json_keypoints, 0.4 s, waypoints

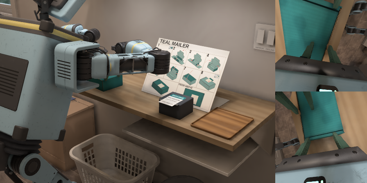R 497 -34 75, 12 52 -85, 97 -23 0, 76. L 486 88 76, -3 0 -100, -98 21 3, 47. Base. Camera -896 -1200 738, 75 54 -38, 58 -82 -2
{"right": {"points": [483.3, -95.8, 176.3, 450.4, -22.9, 74.7, 544.3, -44.7, 74.4]}, "left": {"points": [490.1, 88.4, 196.2, 453.3, 95.3, 77.3, 518.9, 81.5, 75.1]}, "base": [0.0, 0.0, 0.000]}

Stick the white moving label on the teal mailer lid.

{"right": {"points": [483.1, -97.5, 231.3, 448.8, -29.8, 126.5, 542.9, -51.7, 126.1]}, "left": {"points": [492.1, 89.6, 256.7, 454.9, 96.5, 137.9, 520.6, 82.6, 135.6]}, "base": [0.0, -0.1, 0.000]}
